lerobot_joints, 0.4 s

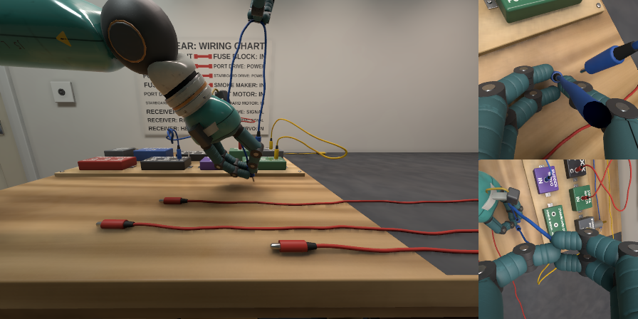R joints 148 58 -84 98 107 -82 80, 516 -30 296, 39 17 -90, 92 -15 37, 0, tips 0 -7 129, 12 3 130, -12 3 131. L joints 100 59 -73 126 -123 55 -16, 488 -16 42, 41 -53 -75, -50 -81 30, 0, tips 0 8 145, 12 -13 147, -12 -5 145. Torso joints 396. Base. Head 0 13. Camera 191 1 124, 98 0 -22, 0 -100 0
{"right_j1.pos": 148.3, "right_j2.pos": 57.8, "right_j3.pos": -83.9, "right_j4.pos": 97.5, "right_j5.pos": 107.2, "right_j6.pos": -81.7, "right_j7.pos": 80.2, "right_grip.pos": 0, "right_thumb_x.pos": 0.0, "right_thumb_y.pos": -6.7, "right_thumb_z.pos": 129.2, "right_index_x.pos": 11.5, "right_index_y.pos": 2.6, "right_index_z.pos": 130.4, "right_middle_x.pos": -11.5, "right_middle_y.pos": 3.2, "right_middle_z.pos": 130.7, "left_j1.pos": 100.0, "left_j2.pos": 58.5, "left_j3.pos": -72.7, "left_j4.pos": 125.5, "left_j5.pos": -123.2, "left_j6.pos": 55.2, "left_j7.pos": -16.1, "left_grip.pos": 0, "left_thumb_x.pos": 0.0, "left_thumb_y.pos": 8.1, "left_thumb_z.pos": 145.0, "left_index_x.pos": 11.5, "left_index_y.pos": -12.7, "left_index_z.pos": 146.8, "left_middle_x.pos": -11.5, "left_middle_y.pos": -4.8, "left_middle_z.pos": 145.2, "t1.pos": 395.8, "forward.pos": 0.0, "left.pos": 0.0, "turn_left.pos": 0.0, "pan.pos": 0.0, "tilt.pos": 12.5}

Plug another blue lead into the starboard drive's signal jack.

{"right_j1.pos": 150.6, "right_j2.pos": 66.8, "right_j3.pos": -83.3, "right_j4.pos": 100.6, "right_j5.pos": 110.4, "right_j6.pos": -85.4, "right_j7.pos": 88.8, "right_grip.pos": 0, "right_thumb_x.pos": 0.0, "right_thumb_y.pos": -2.2, "right_thumb_z.pos": 127.0, "right_index_x.pos": 11.5, "right_index_y.pos": -0.6, "right_index_z.pos": 128.3, "right_middle_x.pos": -11.5, "right_middle_y.pos": 0.0, "right_middle_z.pos": 128.7, "left_j1.pos": 108.6, "left_j2.pos": 59.5, "left_j3.pos": -71.1, "left_j4.pos": 124.0, "left_j5.pos": -110.5, "left_j6.pos": 59.4, "left_j7.pos": -19.4, "left_grip.pos": 0, "left_thumb_x.pos": 0.0, "left_thumb_y.pos": 4.8, "left_thumb_z.pos": 143.7, "left_index_x.pos": 11.5, "left_index_y.pos": -6.0, "left_index_z.pos": 144.6, "left_middle_x.pos": -11.5, "left_middle_y.pos": -4.9, "left_middle_z.pos": 145.2, "t1.pos": 397.3, "forward.pos": 0.1, "left.pos": 0.0, "turn_left.pos": 0.0, "pan.pos": 0.0, "tilt.pos": 12.5}
